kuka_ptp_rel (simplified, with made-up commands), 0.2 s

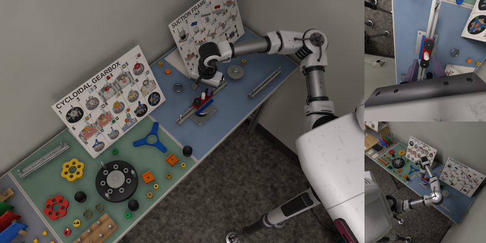R joints 28 106 -84 109 -74 90 125, 651 219 199, 0 1 -100, 70 72 1, 35. Torso joints 681. Base. Camera 79 569 1227, 41 -19 -89, -39 -92 1

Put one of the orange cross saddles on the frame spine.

PTP_REL {A1 -1.29, A2 0.35, A3 1.60, A4 1.70, A5 0.88, A6 0.74, A7 -4.13}
GRIP(54.5)
